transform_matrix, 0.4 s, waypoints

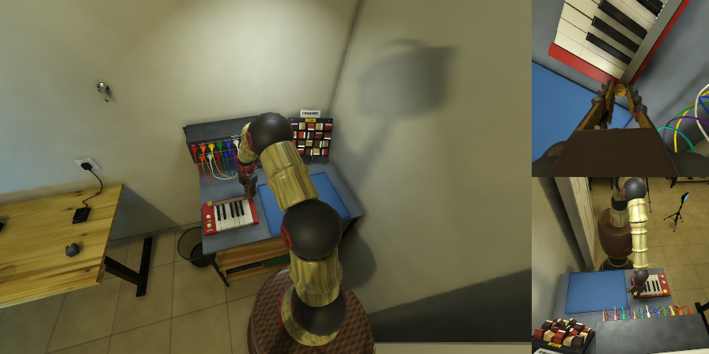R 617 -126 71, 0 0 -100, 97 24 0, 24. Base. Camera 45 147 960, 54 -36 -77, -55 -84 0
matrix: -0.244 0.970 0.000 0.617 0.970 0.244 0.003 -0.126 0.003 0.001 -1.000 0.071; gripper: 0.024
base: 0.000 0.000 0.000

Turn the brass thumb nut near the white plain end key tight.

matrix: 0.256 0.967 -0.004 0.617 0.967 -0.256 0.003 -0.126 0.002 -0.005 -1.000 0.071; gripper: 0.019
base: 0.000 -0.001 0.000
